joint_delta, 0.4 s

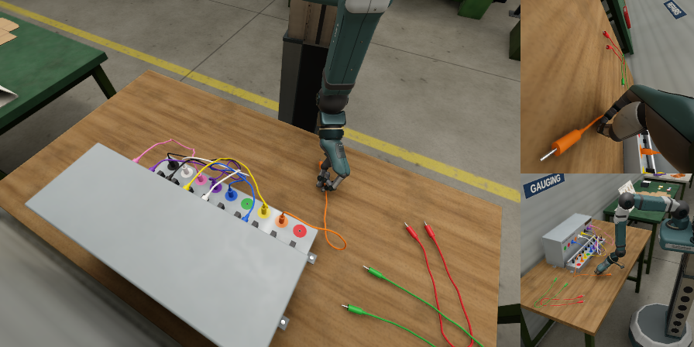R joints -21 73 110 -50 -38, 531 170 835, 38 -25 -89, 64 77 6, 0, tips 14 39 124, 16 55 126, 6 44 74. Torso joints 829. Camera 929 135 1447, -51 -20 -83, -35 94 -1

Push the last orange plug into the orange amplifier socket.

R439480510558607500t502499501i500501499m500500500
